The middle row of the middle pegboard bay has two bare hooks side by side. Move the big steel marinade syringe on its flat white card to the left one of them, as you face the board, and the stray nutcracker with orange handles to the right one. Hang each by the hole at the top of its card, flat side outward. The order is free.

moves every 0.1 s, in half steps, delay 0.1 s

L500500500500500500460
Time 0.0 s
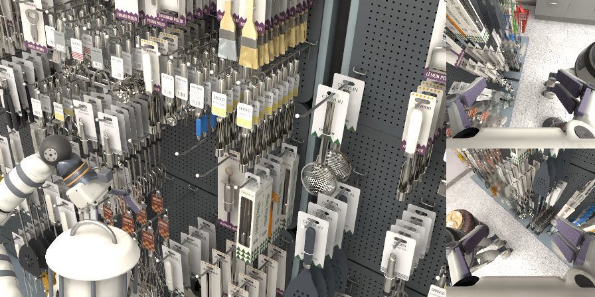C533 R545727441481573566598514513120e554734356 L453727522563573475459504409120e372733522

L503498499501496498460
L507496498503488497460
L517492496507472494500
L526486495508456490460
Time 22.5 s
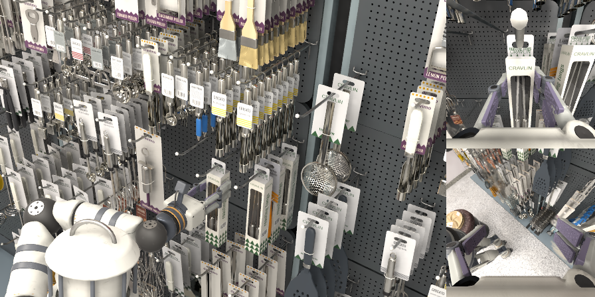C533 R545727441481573566598514513120e554734356 L504721555560500580580500440042e406727531

hold
hold
hold
hold
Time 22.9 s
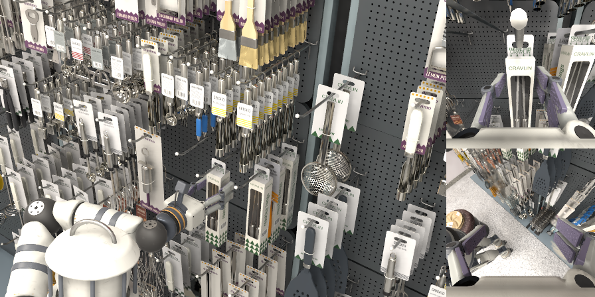C533 R545727441481573566598514513120e554734356 L504721555560500580580500440058e406727531

L496500494
L489500485
L476500467
L462500449
L452498434
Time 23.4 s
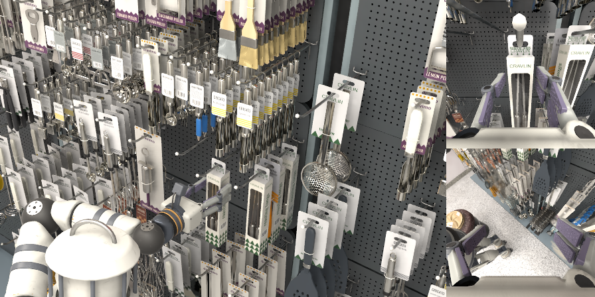C533 R545727441481573566598514513120e554734356 L502721552560500580580500440058e405727531

L449498427
L471496425
L512492423
L555488425e601462483
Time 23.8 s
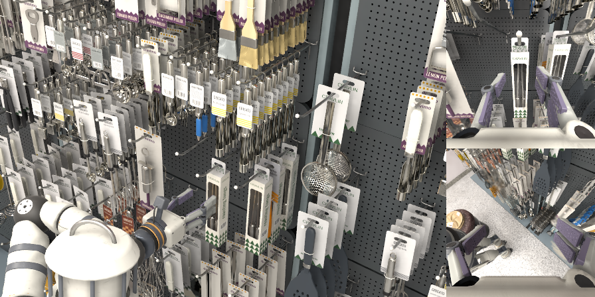C533 R545727441481573566598514513120e554734356 L494721539561500580580500439058e402724529

L580486426
L589486442
L585484468
L574490507
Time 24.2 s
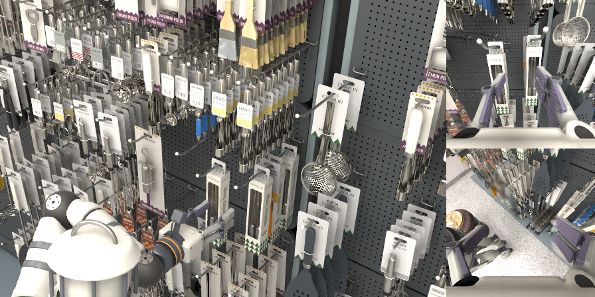C533 R545727441481573566598514513120e554734356 L506718525560500580580500440058e422717525

L563496542
L555500562
L549502568
L543500562
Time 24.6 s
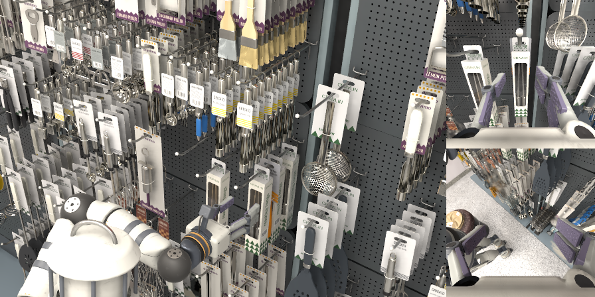C533 R545727441481573566598514513120e554734356 L521717532560501580580500440058e431719523

L534500552
L527500541
L522502532
L514502525
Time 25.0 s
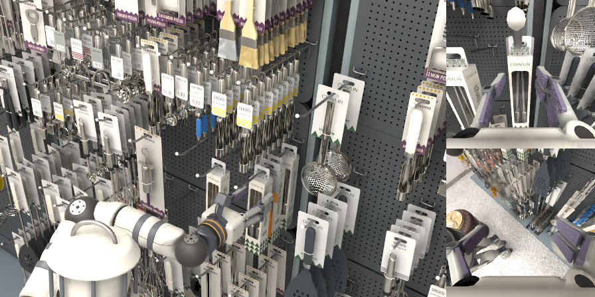C533 R545727441481573566598514513120e554734356 L527717540560500580580500440058e432720524

hold
L500500504
hold
hold
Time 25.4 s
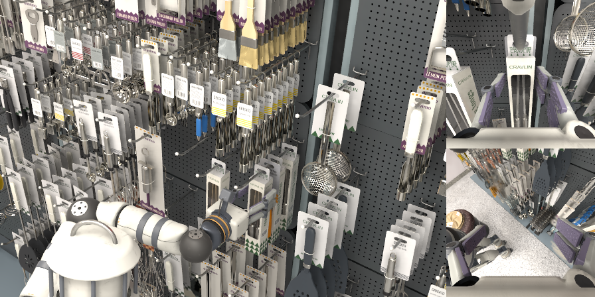C533 R545727441481573566598514513120e554734356 L529717543560500580580500440058e432721524

L499500502500500500481
hold
hold
hold
hold
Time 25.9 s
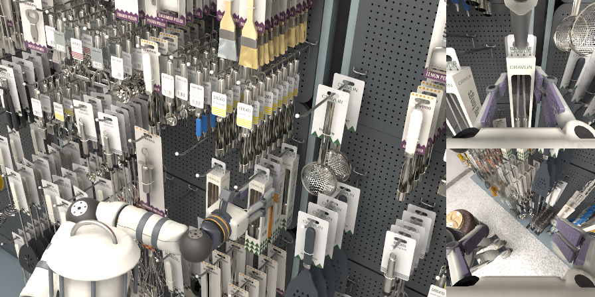C533 R545727441481573566598514513120e554734356 L529717543560500580580500440041e432721524

hold
L500500500500500500497
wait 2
L494498489498500499500
L485496477497500501500
L473496459495500502500
L465496452493500506500
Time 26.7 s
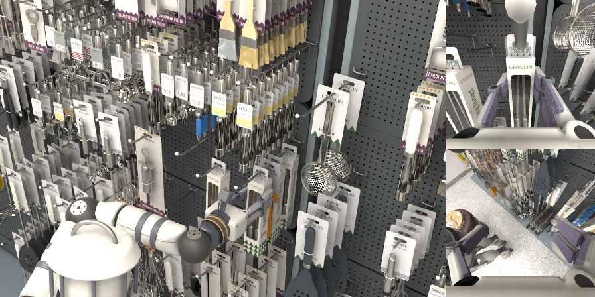C533 R545727441481573566598514513120e554734356 L527717541560501580580500440042e432721524

L461498446491500507500
L463496447491500507500
L469498454492498503500
L473498464494498504500
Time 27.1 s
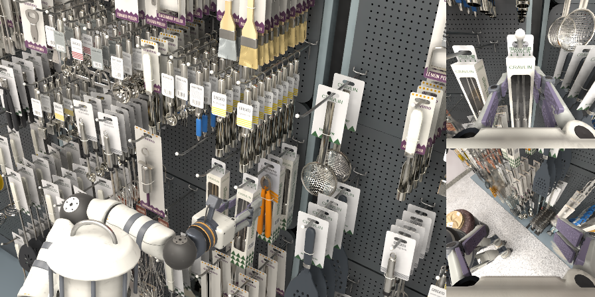C533 R545727441481573566598514513120e554734356 L520716532561508579579500439042e429717523

L479500471
L483498476497500503500
L486494480
L488490482495500502500
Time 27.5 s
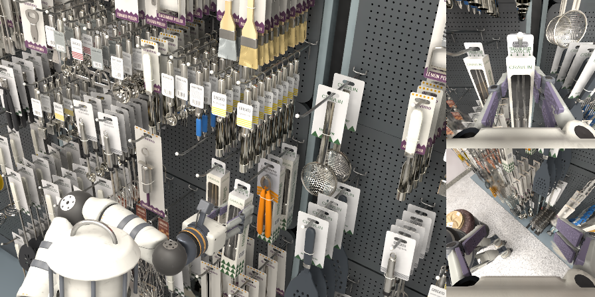C533 R545727441481573566598514513120e554734356 L515716525560512579580500440042e428714522

L489488483
L489488483497500503500
L489488485
L487486484497500501500
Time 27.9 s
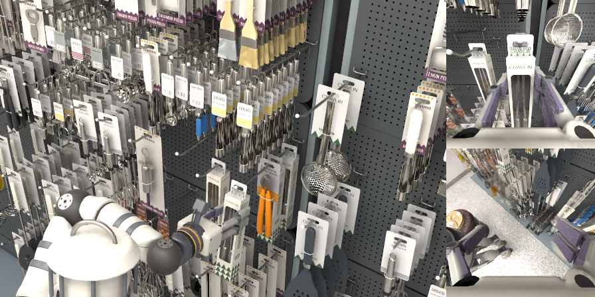C533 R545727441481573566598514513120e554734356 L513714522560514579580500440042e428713521

L487488484497500501500
L488488482497500503500
L486488480
L480488479
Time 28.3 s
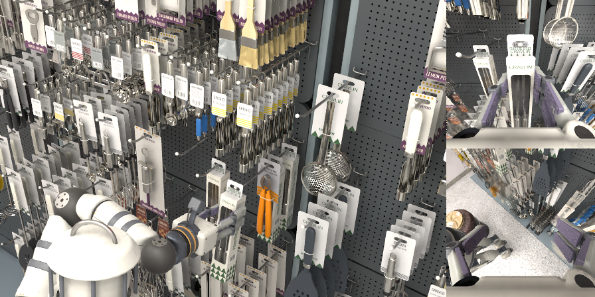C533 R545727441481573566598514513120e554734356 L511712519560516579580500440042e428711520

L466492489e475486497
L449496504e450486502
L429508528e421502517
L417520549
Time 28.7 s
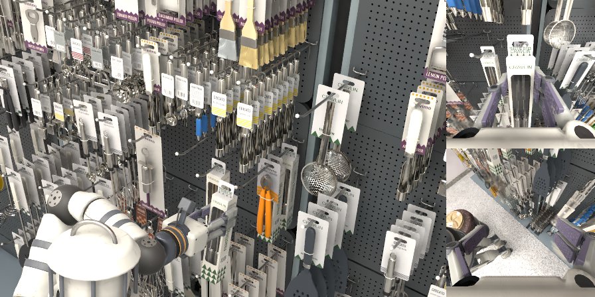C533 R545727441481573566598514513120e554734356 L505710517560517578580500439042e423708519

L421522560
L435516558
L456510547
L473504537
